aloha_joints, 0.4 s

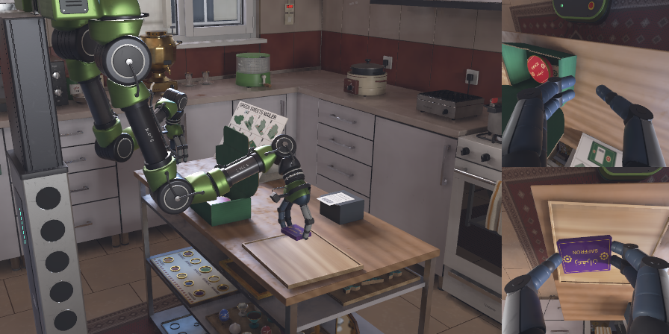R joints 5 9 98 -40 -98 -109, 505 -327 933, 0 0 -100, -8 100 0, 69, tips 0 -43 145, 12 43 147, -12 43 147. L joints 28 10 102 -17 -105 -122, 449 408 953, 1 -38 -93, -3 93 -38, 30, tips 0 25 145, 12 -23 146, -12 -23 146. Torso joints 699. Base. Camera -355 -1589 1631, 47 83 -32, 87 -49 0
[0.492, 0.183, 1.786, -0.290, -1.825, -2.129, 0.24, 0.000, 0.025, 0.145, 0.012, -0.023, 0.146, -0.012, -0.023, 0.146, 0.081, 0.163, 1.718, -0.699, -1.714, -1.905, 0.54, 0.000, -0.043, 0.145, 0.012, 0.043, 0.147, -0.012, 0.043, 0.147, 0.699, 0.000, 0.000, 0.000]

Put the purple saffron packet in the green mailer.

[0.492, 0.183, 1.786, -0.290, -1.825, -2.128, 0.24, 0.000, 0.024, 0.145, 0.012, -0.023, 0.146, -0.012, -0.022, 0.146, -0.136, 0.029, 1.908, -0.664, -1.669, -2.048, 0.43, 0.000, -0.025, 0.143, 0.012, 0.028, 0.146, -0.012, 0.029, 0.146, 0.699, 0.000, 0.000, 0.000]
